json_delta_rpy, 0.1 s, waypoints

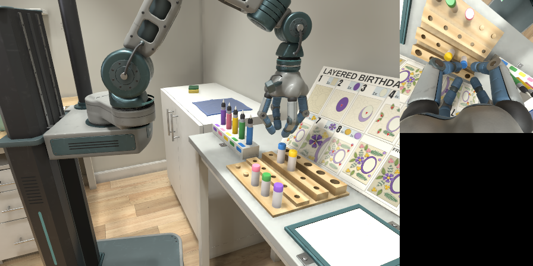R 551 -154 132, 0 0 -100, 2 100 0, 34, tips 0 -27 157, 26 0 158, 0 26 157, -26 0 158. Base. Camera 255 -813 406, 9 92 -38, 99 -11 -3

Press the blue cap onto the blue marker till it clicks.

{"arm": {"position": {"x": 3.7, "y": -6.7, "z": -14.1}, "rotation": {"roll": -0.1, "pitch": -0.2, "yaw": -17.6}, "thumb": {"thumb_x": 0.0, "thumb_y": 0.5, "thumb_z": 0.1}, "index": {"index_x": 0.0, "index_y": 0.0, "index_z": 0.2}, "middle": {"middle_x": 0.0, "middle_y": 0.0, "middle_z": 0.5}, "ring": {"ring_x": 0.1, "ring_y": 0.0, "ring_z": 0.2}}, "base": {"forward": 0.1, "left": 0.1, "turn_left": 0.0}}
